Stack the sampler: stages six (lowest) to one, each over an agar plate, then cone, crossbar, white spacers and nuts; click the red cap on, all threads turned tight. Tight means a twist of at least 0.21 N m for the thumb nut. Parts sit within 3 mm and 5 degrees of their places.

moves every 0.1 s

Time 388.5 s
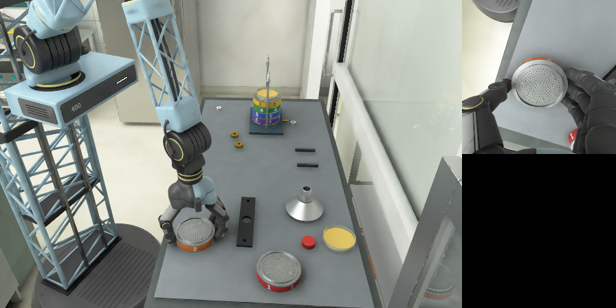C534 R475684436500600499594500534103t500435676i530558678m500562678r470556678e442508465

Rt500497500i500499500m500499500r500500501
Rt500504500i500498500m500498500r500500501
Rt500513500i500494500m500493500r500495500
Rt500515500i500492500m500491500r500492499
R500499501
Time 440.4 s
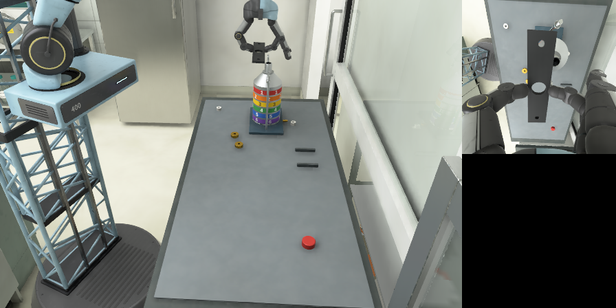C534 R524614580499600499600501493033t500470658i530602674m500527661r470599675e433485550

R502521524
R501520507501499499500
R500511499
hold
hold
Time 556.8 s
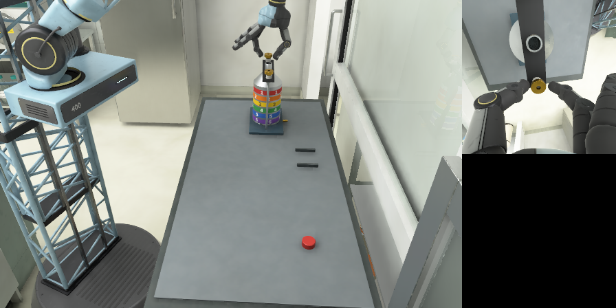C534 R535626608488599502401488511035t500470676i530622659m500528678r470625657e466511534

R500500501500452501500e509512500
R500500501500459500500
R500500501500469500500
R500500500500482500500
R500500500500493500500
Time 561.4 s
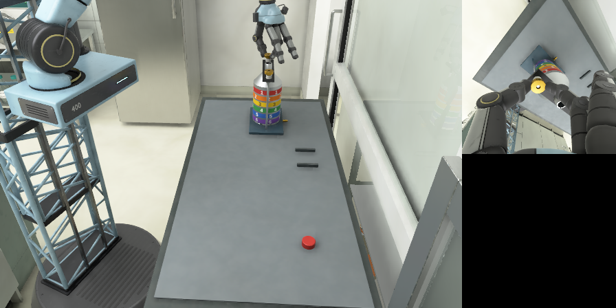C534 R535626608505599489554488417024t500474675i530608671m500521678r470598675e436501583

R500499499500549499500
R501499499500550499500
R501499499500550500500
R501499499499550500500e501517519
R501499499499550500500
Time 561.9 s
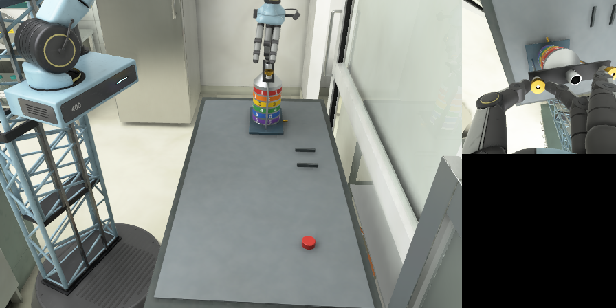C534 R535626608495599489468488406024t500474675i530608671m500521678r470598675e436508593

R500499499499551499500
R500499499500550499500
R501498499500546500500
R501499499500537500500
R501499499500526500500
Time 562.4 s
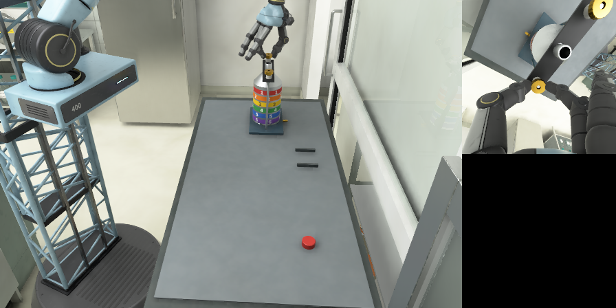C534 R535626608489599495411488456023t500475675i530608671m500521678r470598675e437514598

R500499499500514500500
R500499499
hold
hold
R500499499500498500500t500504499m500495498
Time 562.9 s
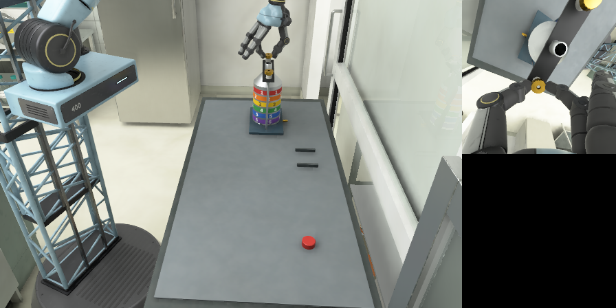C534 R535626608488599496408488463024t500474675i530608671m500521678r470598675e437514599

R500499499500495500500t500501500m500500501
R500499499500488500500t500499500m500501500
R500499499500480500500t500499500
R500499500500466500500t500499500m500500499
R499499501500455500500t500499500m500501500
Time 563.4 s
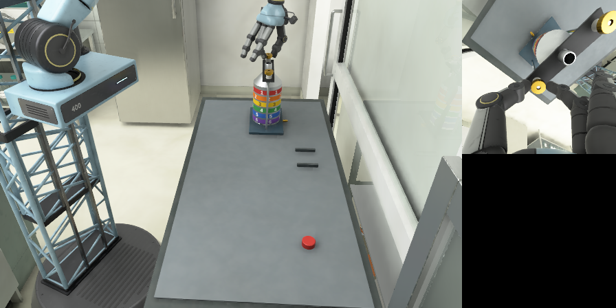C534 R535626608491599492429488431027t500473676i530608671m500523678r470598675e437512597

R499500500500450501500t500496500m500504500e497490492
R499500500500449501500
R499500500501449500500m500502500
R499499500501450500500i500502499m500501500r500503498
R499499499500450500500i500508494m500502500r500514491
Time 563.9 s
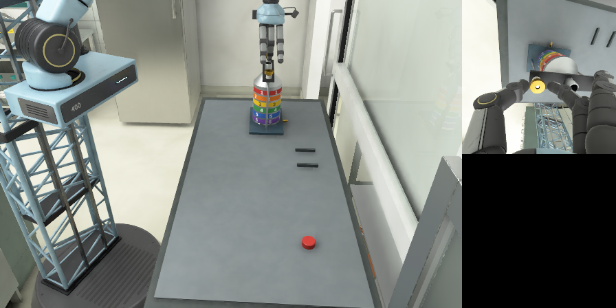C534 R535626608500599488511488401034t500469676i530609670m500527678r470600674e436506591

R499500500500450500500t500501500i500507495r500516490
R498500500500451500500i500509493r500516489
R498499499500451501500i500509493r500513490
R499499499501452501500i500505495r500510492
R500500499501453501500t500499500i500505496r500507495
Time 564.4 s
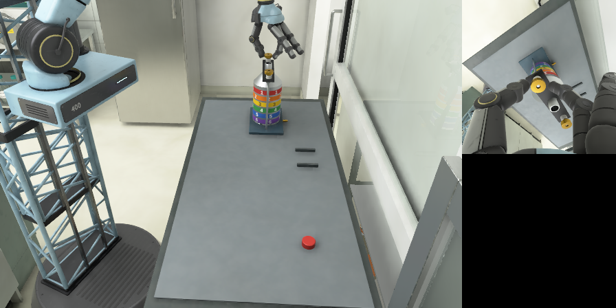C534 R535626608509599493584488446035t500470676i530618663m500528678r470622659e436499580

R500500499501454500500i500505496r500504497e503490477
R499500499501454500500i500508493
R499500500501455500500i500505496
R500500498500455500500
R500499498500456501500
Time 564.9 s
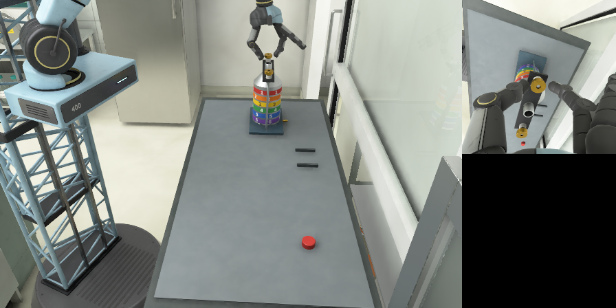C534 R535626608512599502596488525036t500469676i530624657m500528678r470624657e439494567

R499500499501456501500
R500500499501456501500
R500500498501456501500
R500500499501457501500
R500501500501463500500
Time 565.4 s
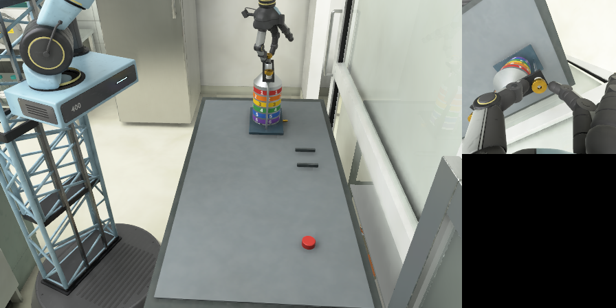C534 R535626608507599510550488586036t500469676i530624657m500528678r470624657e446495553

R501500500501471500500
R500499500500482500500
hold
hold
hold
hold
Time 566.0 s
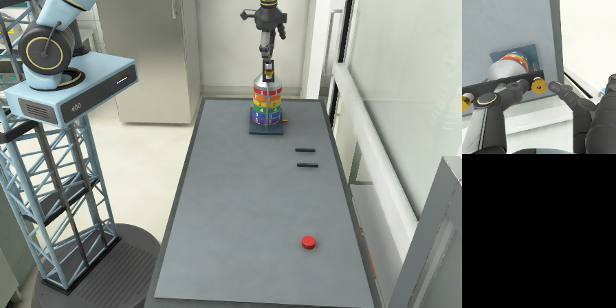C534 R535626608505599511531488594036t500469676i530624657m500528678r470624657e449496548

hold
R500501500
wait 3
Rm500499500
Rt500504500m500495500
R499500500t500505500
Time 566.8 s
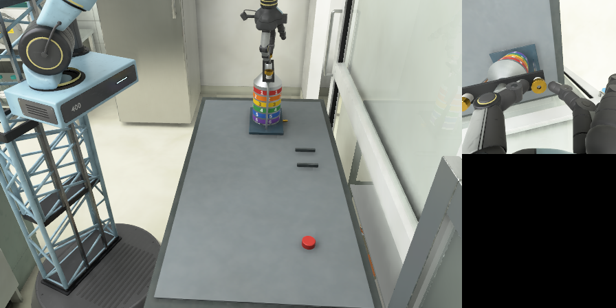C534 R535626608505599511531488594035t500469676i530624657m500527678r470624657e449496548

Rm500495500
Rt500505500m500495500
Rt500505500m500495500
Rt500502500m500496499
Rt500513495i500497503m500479491r500496504
Rt500523490i500493506m500463482r500493506
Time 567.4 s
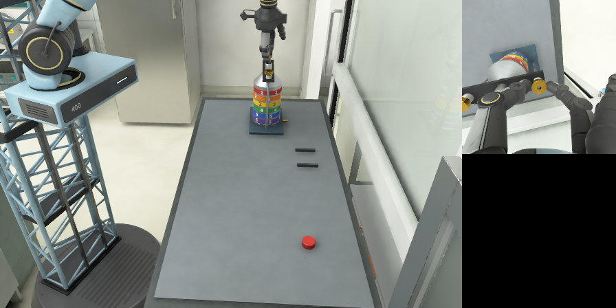C534 R535626608505599511531488594024t500475676i530624658m500522678r470624658e449496548

Rt500529486i500493506m500457475r500493506
Ri500492506m500458476r500492506
Rt500528487i500492506m500457476r500492506
Ri500492506r500492506
Ri500492505r500492505
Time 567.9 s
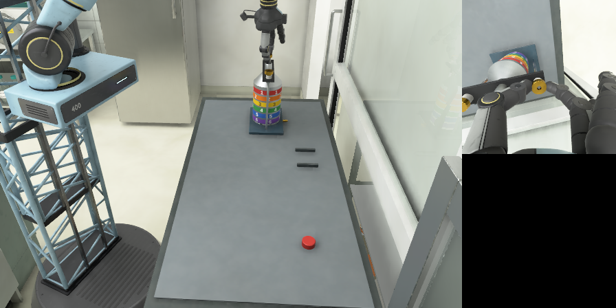C534 R535627608505599511531488594021t500476675i530612667m500521678r470612667e449496549

Ri500492505r500492505
hold
Ri500493504r500493504
hold
hold
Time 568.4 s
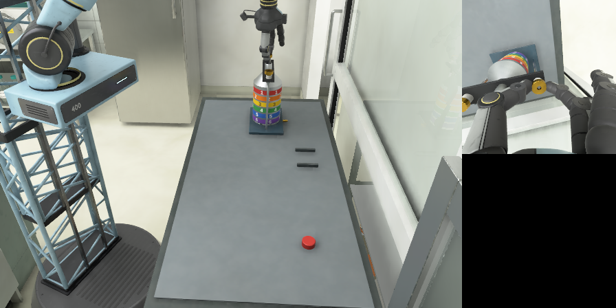C534 R535627608505599511531488594021t500476675i530602674m500521678r470601674e449496549

Ri500497501r500497501
hold
R500498500i500497501r500498501
Ri500496501r500497501
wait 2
R499498500500513500500
R499499500500527500500
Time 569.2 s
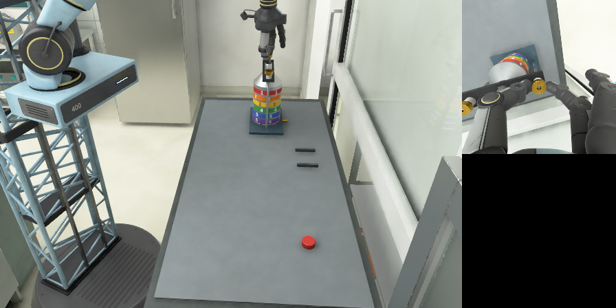C534 R535627608506599510542488590021t500476675i530594676m500521678r470595676e449496549

R499499500500534500500
R499500500500534500500
R500500500500534499500
R500499500499534499500
R500499500499534500500e487499525
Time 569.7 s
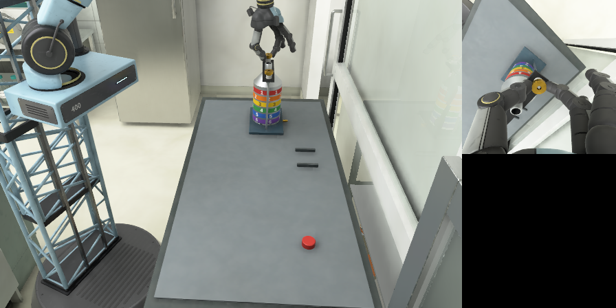C534 R535627608511599505586488550021t500476675i530594676m500521678r470595676e443494559

R500499500500534500500
R500499500500530499500
R500499500500525499500
R500499500499521500500
R500499499499519500500
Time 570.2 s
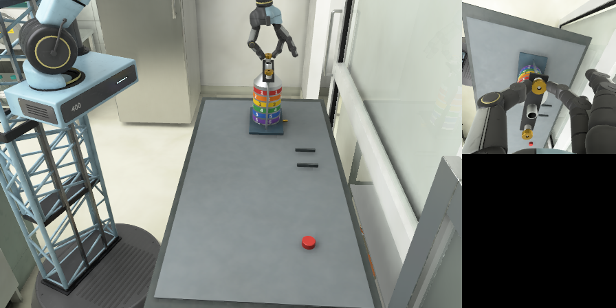C534 R535627609512599500599488509022t500476675i530594676m500521678r470595676e439495568

R500499499500515499500
R500499498500512499500
hold
hold
hold
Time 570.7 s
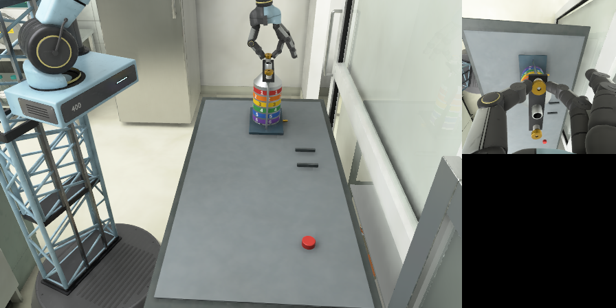C534 R535627609512599498599488492021t500477675i530594676m500521678r470595676e438496571

R500499497500507500500
R500499497500512500500
R500499498500509500500
hold
hold
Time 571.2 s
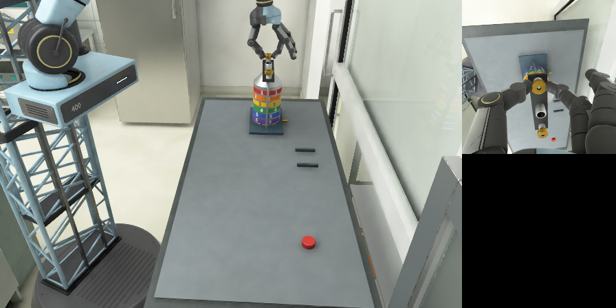C534 R535627609511599497598488481021t500477675i530594676m500521678r470595676e437496573

R500499499500507500500
R500499499500512499500
R500499499500510499500
hold
hold
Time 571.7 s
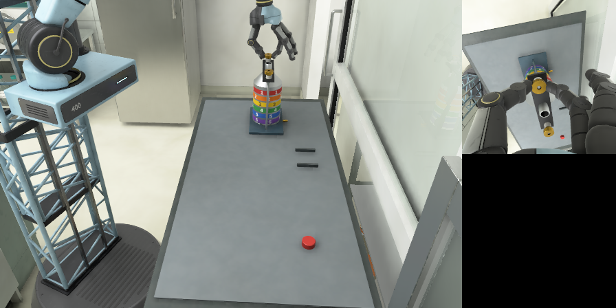C534 R535627609511599496595488471021t500476675i530594676m500521678r470595676e437496575

R501499499500507500500
R501499499500512500500
R501499500500510500500
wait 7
Rt500522491m500464482r500499500
Rt500509497m500485495
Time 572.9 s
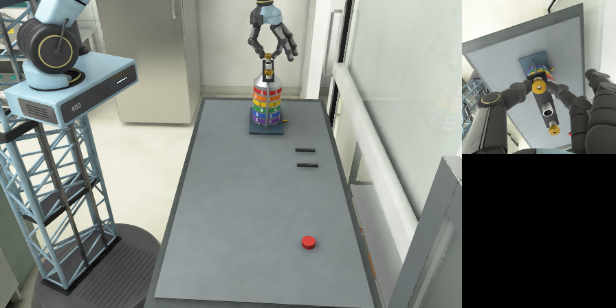C534 R535627609510599495591488461021t500476675i530594676m500521678r470595676e437497576

R500498499t500499500m500500501r500501500
Rm500501500r500501500
R500499500
Rt500500499m500500499
Rt500498499i500502499m500502499r500502499
Rt500494500i500510495m500508500r500509495
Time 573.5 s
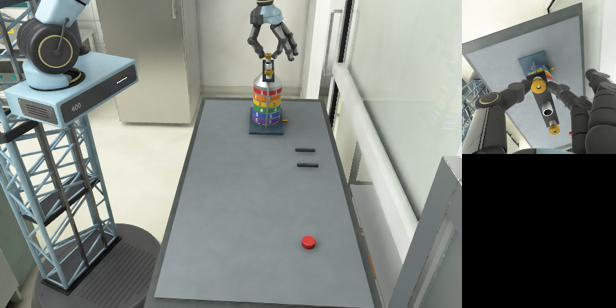C534 R535627609511599495591488460027t500473675i530595676m500523678r470596676e436497576

Rt500489500i500519490m500512500r500517491
Rt500490501i500518490m500509500r500517490
Rt500495501i500515490r500516489
Ri500512491m500501500r500513490
Ri500510493r500510492
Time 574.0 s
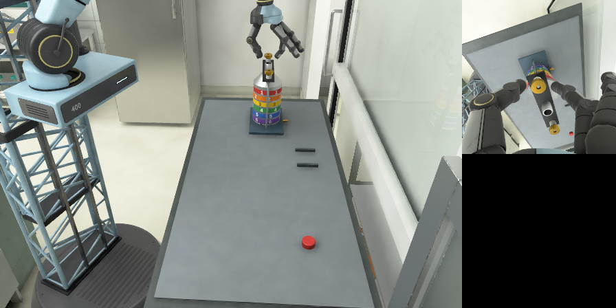C534 R535626609511599495591488460047t500463676i530618662m500534678r470619662e436497577

Ri500506495
R500498499
R500487499500499500500i500501499
R500474499i500503497r500501499
R500459492500498501500i500505496
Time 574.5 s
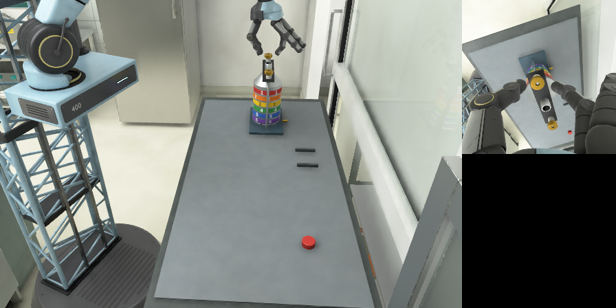C534 R535621608511599495591488461047t500463676i530622660m500534678r470624658e435495575

R501452482500497501500
R504464463500496501500i500503497
R504486446500497501500
R505507437501497502500
R506517437501497502500
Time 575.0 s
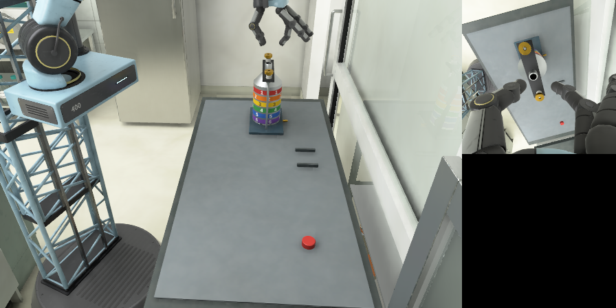C534 R537609588509599496593490466047t500463676i530625657m500534678r470625657e432488562

R505520438500496502500
R505520438500496501500
R505520438500497501500e512501479
R505520437500497501500e513503479
R505521438500497501500e514505477
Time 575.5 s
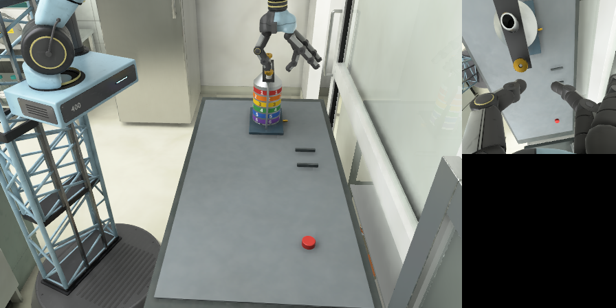C534 R539620556507600497596492472047t500463676i530625657m500534678r470625657e438488550

R505521438500497501500e515506474
R505520438500497501500e516507473
R505520438500497501500e517508473
R505520438500497501500e517509472
R505520438500497501500e518511470
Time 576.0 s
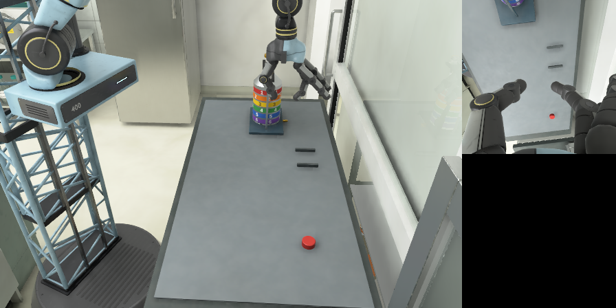C534 R542630524505600498597494478047t500463676i530625657m500534678r470625657e447492536

R505520438500496501500e517512469
R505520438500496500500e517514468
R505521438500497500500e517516468
R505520438500497501500e517517467
R505520438500497501500e517519465
